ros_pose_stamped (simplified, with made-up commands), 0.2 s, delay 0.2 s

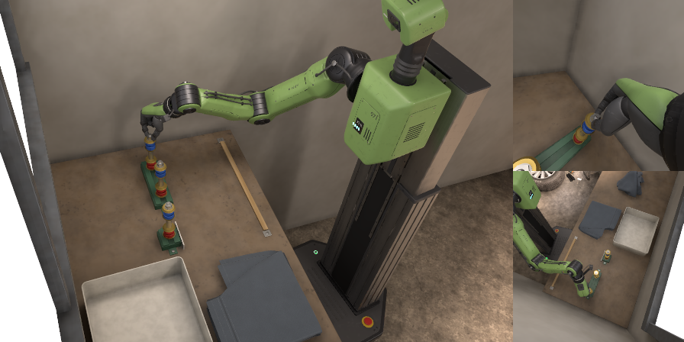R 556 -434 976, 15 2 -99, 38 -92 4, 3, tips 14 34 124, 16 60 125, 7 45 63, -11 43 56. Base. Camera 972 683 2109, -41 -55 -73, -86 50 11
pose: {position: {x: 0.5564, y: -0.4336, z: 0.9761}, orientation: {x: 0.978, y: 0.195, z: 0.076, w: 0.003}}
gripper: {position: 0.0031}
thumb: {thumb_x: 0.0142, thumb_y: 0.0343, thumb_z: 0.1239}
index: {index_x: 0.0159, index_y: 0.0601, index_z: 0.1253}
middle: {middle_x: 0.0069, middle_y: 0.0447, middle_z: 0.0627}
ring: {ring_x: -0.0105, ring_y: 0.0429, ring_z: 0.0559}
base: {forward: 0.0000, left: 0.0000, turn_left: 0.000}

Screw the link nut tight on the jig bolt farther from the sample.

pose: {position: {x: 0.5551, y: -0.4353, z: 0.9732}, orientation: {x: 0.980, y: 0.181, z: 0.084, w: -0.002}}
gripper: {position: 0.0000}
thumb: {thumb_x: 0.0236, thumb_y: 0.0721, thumb_z: 0.1041}
index: {index_x: 0.0237, index_y: 0.0231, index_z: 0.1052}
middle: {middle_x: 0.0069, middle_y: 0.0447, middle_z: 0.0626}
ring: {ring_x: -0.0105, ring_y: 0.0425, ring_z: 0.0562}
